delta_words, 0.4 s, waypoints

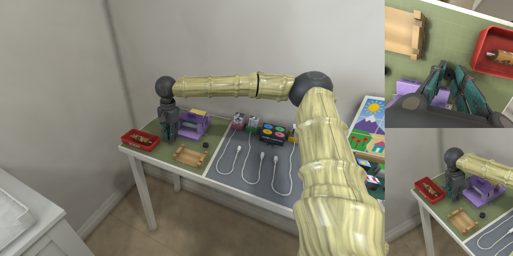R -100 460 616, 0 100 0, -88 0 48, 23. Base. Head -25 34. Camera 496, 0 56 83, 100 0 0

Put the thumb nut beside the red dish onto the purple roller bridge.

R right 1 up 84 away 7 ccw 24 close 22 B500500500 E500500
